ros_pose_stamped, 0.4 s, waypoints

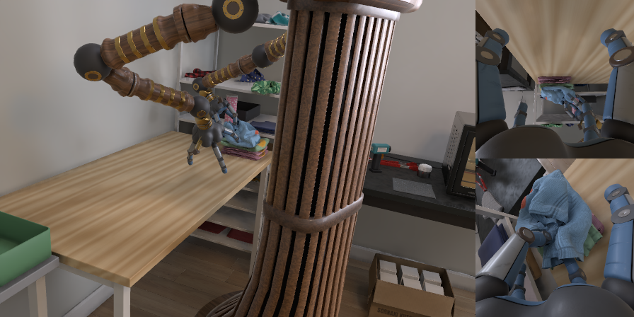R 648 -431 898, -68 -26 -69, 64 24 -73, 2, tips 0 -11 177, 115 0 177, 0 10 175, -115 0 177. L 436 -83 899, 24 -60 -77, 47 76 -44, 195, tips 0 110 179, 110 0 179, 0 -110 179, -110 0 179. Base. Camera -718 1112 1427, 62 -72 -32, -74 -67 9
right_pose: {position: {x: 0.6484, y: -0.4312, z: 0.8977}, orientation: {x: -0.521, y: -0.756, z: 0.325, w: 0.224}}
right_gripper: {position: 0.0017}
right_thumb: {thumb_x: 0.0000, thumb_y: -0.0111, thumb_z: 0.1769}
right_index: {index_x: 0.1153, index_y: 0.0000, index_z: 0.1769}
right_middle: {middle_x: 0.0001, middle_y: 0.0102, middle_z: 0.1751}
right_ring: {ring_x: -0.1153, ring_y: -0.0001, ring_z: 0.1767}
left_pose: {position: {x: 0.4358, y: -0.0829, z: 0.8988}, orientation: {x: 0.198, y: 0.919, z: -0.283, w: 0.192}}
left_gripper: {position: 0.1954}
left_thumb: {thumb_x: 0.0000, thumb_y: 0.1097, thumb_z: 0.1787}
left_index: {index_x: 0.1099, index_y: 0.0002, index_z: 0.1788}
left_middle: {middle_x: 0.0000, middle_y: -0.1101, middle_z: 0.1791}
left_ring: {ring_x: -0.1099, ring_y: 0.0000, ring_z: 0.1788}
base: {forward: 0.0000, left: 0.0000, turn_left: 0.000}

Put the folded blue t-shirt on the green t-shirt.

right_pose: {position: {x: 0.6587, y: -0.4270, z: 0.8999}, orientation: {x: -0.527, y: -0.765, z: 0.306, w: 0.209}}
right_gripper: {position: 0.0000}
right_thumb: {thumb_x: 0.0000, thumb_y: 0.0072, thumb_z: 0.1645}
right_index: {index_x: 0.1150, index_y: 0.0000, index_z: 0.1767}
right_middle: {middle_x: 0.0000, middle_y: -0.0152, middle_z: 0.1569}
right_ring: {ring_x: -0.1153, ring_y: -0.0001, ring_z: 0.1766}
left_pose: {position: {x: 0.4360, y: -0.0830, z: 0.8987}, orientation: {x: 0.198, y: 0.919, z: -0.282, w: 0.192}}
left_thumb: {thumb_x: 0.0000, thumb_y: 0.1105, thumb_z: 0.1789}
left_index: {index_x: 0.1096, index_y: 0.0002, index_z: 0.1788}
left_ring: {ring_x: -0.1098, ring_y: 0.0000, ring_z: 0.1788}
base: {forward: 0.0001, left: 0.0001, turn_left: 0.000}
